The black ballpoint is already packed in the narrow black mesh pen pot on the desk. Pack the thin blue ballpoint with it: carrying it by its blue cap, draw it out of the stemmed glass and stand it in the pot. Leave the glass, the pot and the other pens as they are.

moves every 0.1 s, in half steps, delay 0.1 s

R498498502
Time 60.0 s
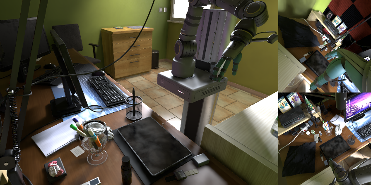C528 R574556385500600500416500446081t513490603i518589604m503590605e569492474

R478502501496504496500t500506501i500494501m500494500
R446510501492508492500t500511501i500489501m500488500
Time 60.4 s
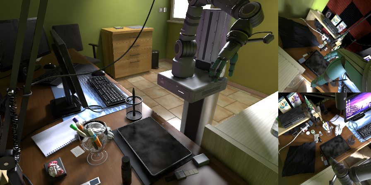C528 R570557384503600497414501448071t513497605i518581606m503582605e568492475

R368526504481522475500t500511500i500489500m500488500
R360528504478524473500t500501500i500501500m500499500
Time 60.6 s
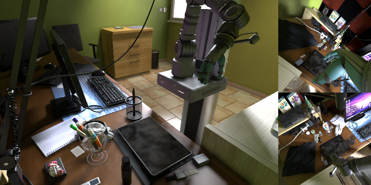C528 R560559384509599492412504453059t513503605i518574606m503575605e566491478

R356528503476524472500t500512500i500493500m500495500
R356528503474526472500t500503500i500498500
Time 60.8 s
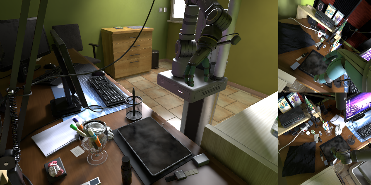C528 R548561384517597485409509459054t513506605i518573606m503572605e565491480

R358530503474526472500i500497500m500495500
R360530504472528472500t500501500i500499500m500498500
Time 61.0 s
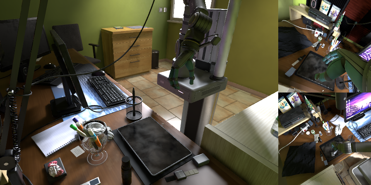C528 R536564384523594476407514465045t513511605i518569606m503569605e563491481

R362530504470528474500t501516498i500489499m500495499
R364530502467528476500t500501500i500498500m500499500
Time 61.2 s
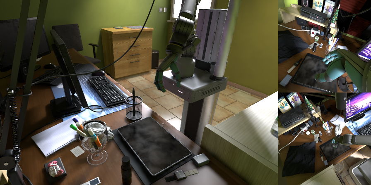C528 R524566384529590466406519471045t513511605i518569606m503568605e561491479

R366530502465528478500t500508499i500494499m500496499
R368530502465528480500t499493500i500504500m500501500
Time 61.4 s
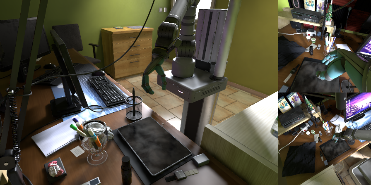C528 R513569384532584455406524477035t513518604i518564605m504566605e559492476

R370530500463526482500t500495500
R372530498463526482500
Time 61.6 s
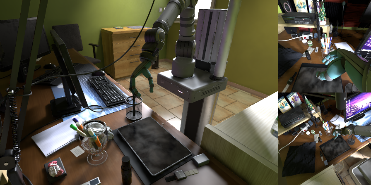C528 R501571384533576444405527482036t513516604i518564605m504565605e555493473

R372530498461526482500
R376530497461526484500
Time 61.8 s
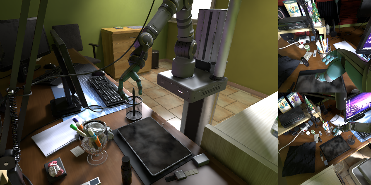C528 R490574383532568434406531486041t513513604i518566605m503566605e548495470

R378530495459524485500
R378530491459524487500e380564525
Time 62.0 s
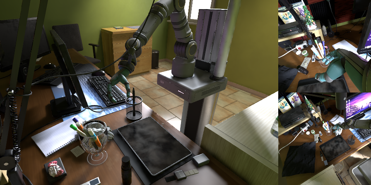C528 R480577383529559425406534490042t513512604i518566605m503567605e539498470

R380526489457524487500e393572518
R385526483459522489500
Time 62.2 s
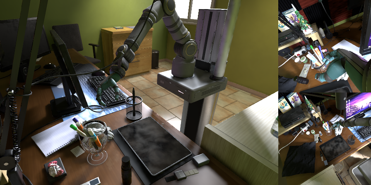C528 R469579382526548416407537493042t513512604i518566605m503567605e528503472

R397526480461520490500
R409524474464516492500
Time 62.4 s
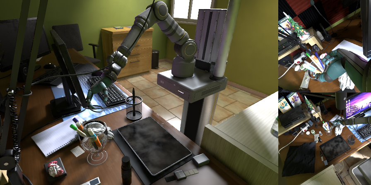C528 R459581381521537410408539494042t513512604i518566605m503567605e520510473

R430522470470514494500
R452518461474512494500
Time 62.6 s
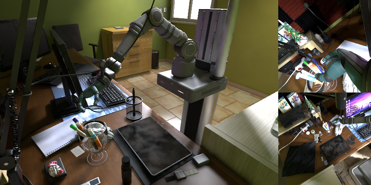C528 R451583379518527405409541495042t513512604i518567605m503567605e515516472

R474512464482508497500
hold
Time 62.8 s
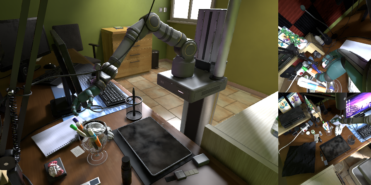C528 R447585376515520403409542495042t513512604i518567605m503567605e511522470

R496500492
R500498498
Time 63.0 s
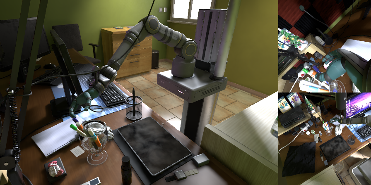C528 R446585374514518403409542495042t513512604i518567605m503567605e510525468

hold
hold
hold
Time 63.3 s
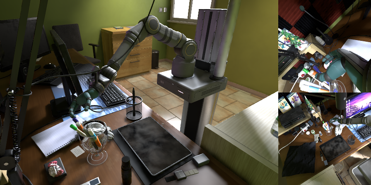C528 R446585374514518403409542495042t513512604i518567605m503567605e511525468

hold
R500498500
R500496500
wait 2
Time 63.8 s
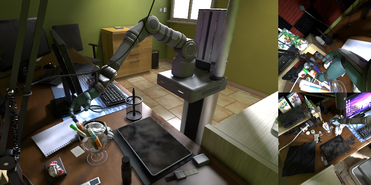C528 R446585374514518403409542495042t513512604i518567605m503567605e511525468

hold
R495506484t500504500i500497500m500497500
R492512465t500506500i500495500m500496500
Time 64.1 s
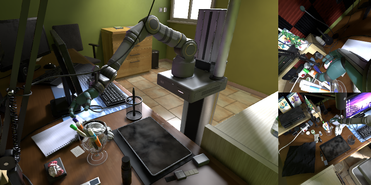C528 R446585374514518403409542495042t513512604i518567605m503567605e511525468

R491516451i500495500m500496500
R495514454498500500500t500504500i500495500m500496500
